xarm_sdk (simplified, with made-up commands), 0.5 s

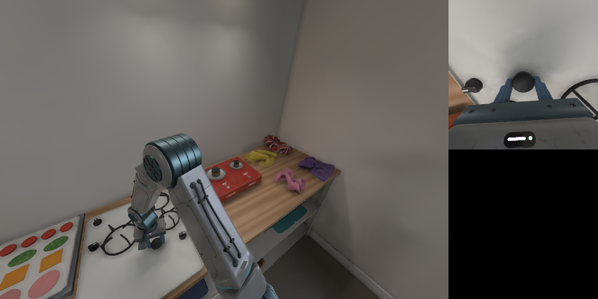R 459 181 23, 0 0 -100, 20 98 0, 46. Base. Camera 2 105 711, 74 -44 -51, -51 -86 0
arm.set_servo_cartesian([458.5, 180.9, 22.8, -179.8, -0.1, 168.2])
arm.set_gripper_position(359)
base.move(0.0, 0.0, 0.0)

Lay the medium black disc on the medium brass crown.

arm.set_servo_cartesian([499.8, 134.0, 88.8, -179.9, 0.0, 168.8])
arm.set_gripper_position(237)
